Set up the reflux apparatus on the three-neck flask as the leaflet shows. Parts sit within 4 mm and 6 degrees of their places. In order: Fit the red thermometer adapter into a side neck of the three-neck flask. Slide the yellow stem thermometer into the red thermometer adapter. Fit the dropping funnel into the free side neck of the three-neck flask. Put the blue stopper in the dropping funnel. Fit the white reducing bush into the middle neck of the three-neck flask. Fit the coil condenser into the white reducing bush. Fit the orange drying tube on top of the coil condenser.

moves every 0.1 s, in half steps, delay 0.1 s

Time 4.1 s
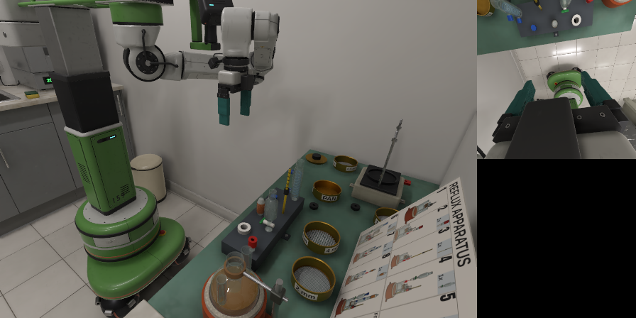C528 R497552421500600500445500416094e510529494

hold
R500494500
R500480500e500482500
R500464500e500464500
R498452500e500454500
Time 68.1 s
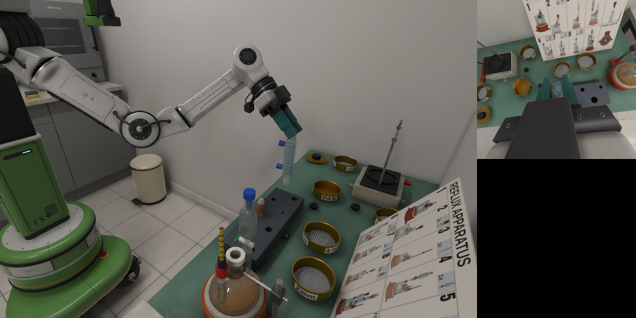C528 R536556404558570459442500418024e432559410

R430484419e460532455
R430484419
R428484419
R428484421
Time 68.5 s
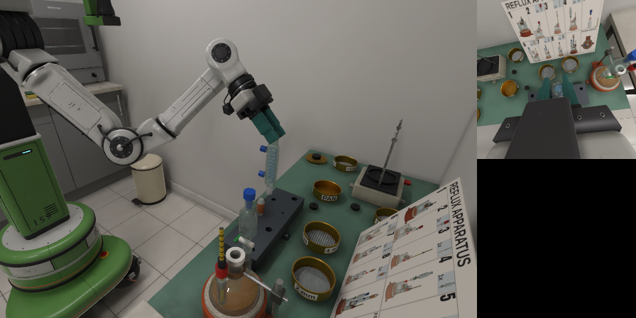C528 R521552386558570459442500418024e424566401

R430482421
R430484421
R428482419
R428482419
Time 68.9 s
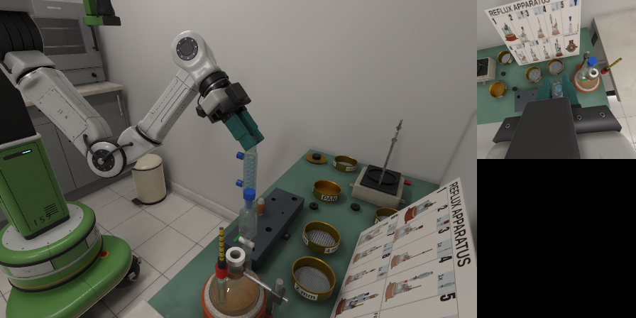C528 R506549368558570459442500418024e417571395

R432482420
R447484421
R464486424
R490490431e494488462
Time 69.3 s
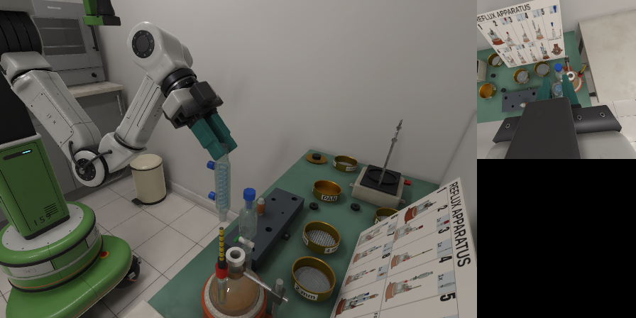C528 R492545351558570459442500418024e412572388

R514494438
R532498446
R540502459
R535512474
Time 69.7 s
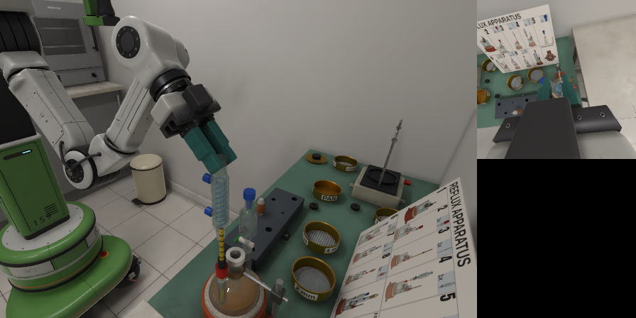C528 R494544337558571459442500419024e412569381

R524518489
R512516498
R504510501
R500504502
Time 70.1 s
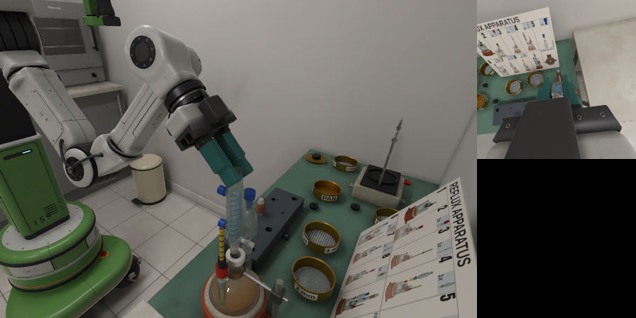C528 R500547334558570459442500419024e413567380

hold
hold
hold
R500506502502500500500
R502514502
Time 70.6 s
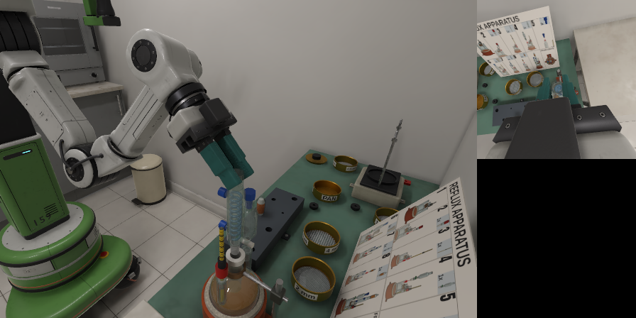C528 R500548334558570459442500419024e413568381

R502520500
R500522500
R500526500
R500526500
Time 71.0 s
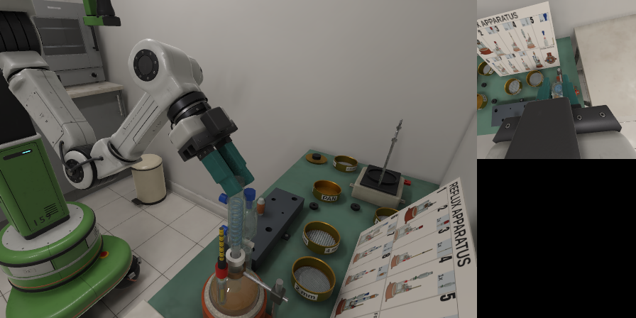C528 R500552334558571459442501419024e412570382

R500520500
R500510500
hold
hold
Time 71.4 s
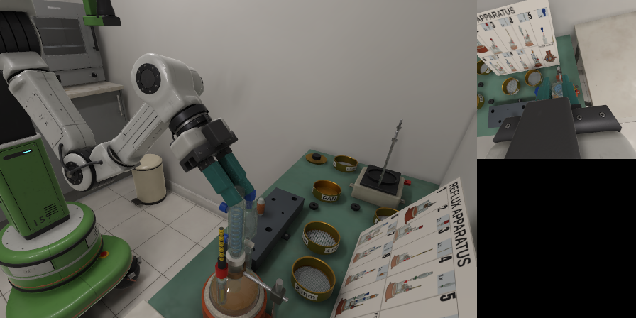C528 R501556334558571459442500419024e410572383

hold
R500502500500500500514
hold
hold
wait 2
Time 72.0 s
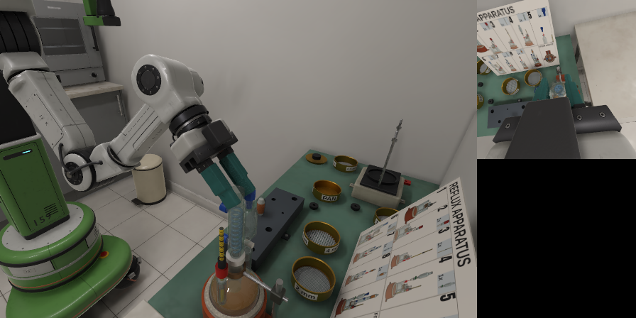C528 R501556334558571459442500419033e410572383

hold
R493496506
R484490512
R472484524
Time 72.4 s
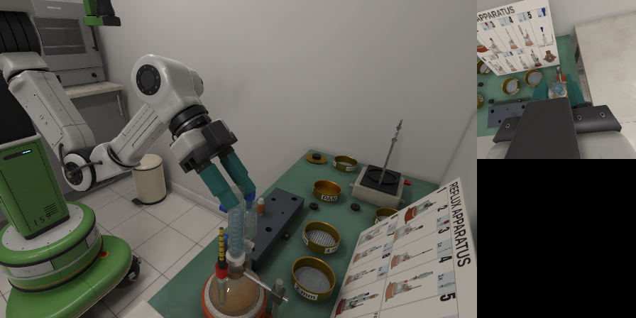C528 R500556334558571459442500419038e410572383

R461478539
R464488551500500498512
R478508560
R494530571498500498500
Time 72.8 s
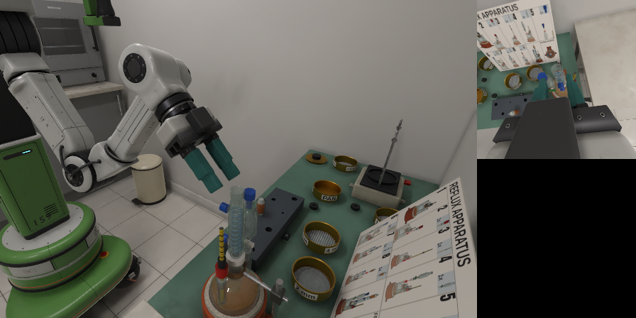C528 R493553342558570459442501419038e407575386

R507548580497500496500
R514560585497500495500
R518562586497500495500
R518562588497500496500
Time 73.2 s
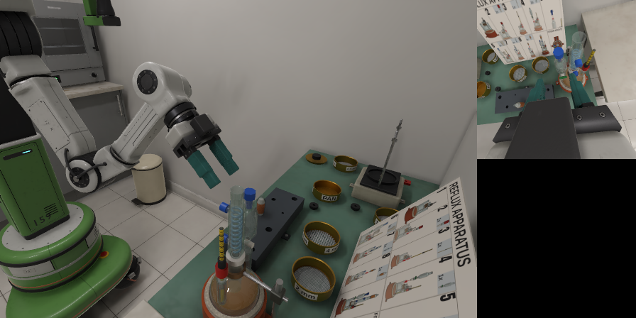C528 R493562358560568458442501419050e401583397

R516564589495500497500
R516564589495500495500
R516564589497500495500
R516562589497500495500
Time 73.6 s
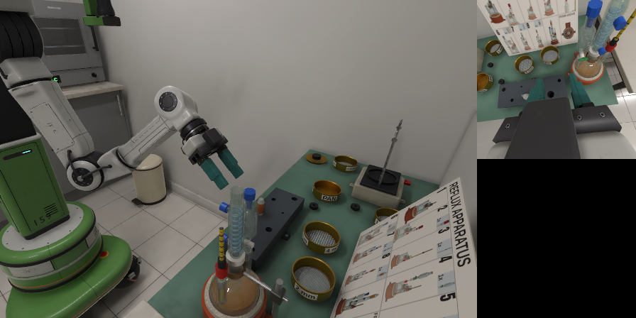C528 R496575375562565456442500419050e393588407

R516562589497500495500
R520562586497500495500
R523566581497500496500
R531568569497500496500
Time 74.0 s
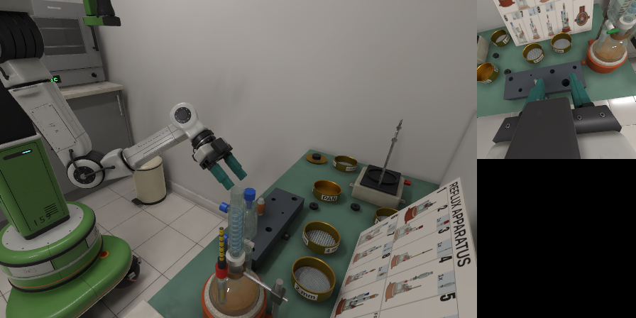C528 R500590396564561454442501419050e388590414

R541570549497498495500
R543560528497498495500
R533542511
R521524502
